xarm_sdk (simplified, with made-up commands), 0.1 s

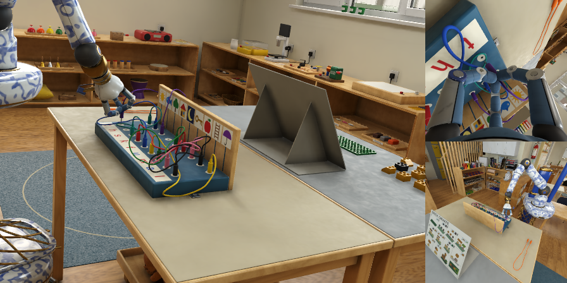R 326 -333 833, 65 12 -75, 74 13 66, 2, tips 0 -8 130, 9 4 132, -8 3 132. Base. Camera -654 -1544 1244, 73 61 -30, 66 -74 12
arm.set_servo_cartesian([325.5, -333.1, 833.1, 138.7, -0.2, 100.2])
arm.set_gripper_position(11)
arm.move_thumb(0.0, -7.5, 129.7)
arm.move_index(9.4, 3.8, 132.2)
arm.move_middle(-8.5, 3.2, 132.4)
base.move(0.0, 0.0, 0.0)

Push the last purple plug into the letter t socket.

arm.set_servo_cartesian([325.8, -332.9, 833.1, 139.0, 0.0, 100.2])
arm.set_gripper_position(0)
arm.move_thumb(0.0, -5.2, 127.6)
arm.move_index(0.8, 0.0, 125.2)
arm.move_middle(1.1, -0.6, 125.4)
